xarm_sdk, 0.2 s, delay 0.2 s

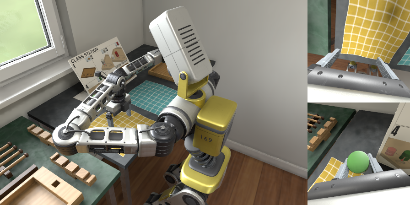R 568 37 971, 57 44 -70, 61 -79 0, 52. L 320 119 1005, 0 0 -100, 0 -100 0, 110. Base. Camera -200 670 1660, 42 -68 -60, -85 -53 0
right.set_servo_cartesian([568.4, 36.8, 971.0, -179.8, -46.0, 37.7])
right.set_gripper_position(402)
left.set_servo_cartesian([320.1, 119.4, 1004.8, 179.9, 0.0, 0.0])
left.set_gripper_position(850)
base.move(0.0, 0.0, 0.0)

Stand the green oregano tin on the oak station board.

right.set_servo_cartesian([542.8, -65.7, 972.8, -179.8, -45.8, 31.7])
right.set_gripper_position(257)
left.set_servo_cartesian([320.0, 119.2, 1004.7, 180.0, 0.0, 0.0])
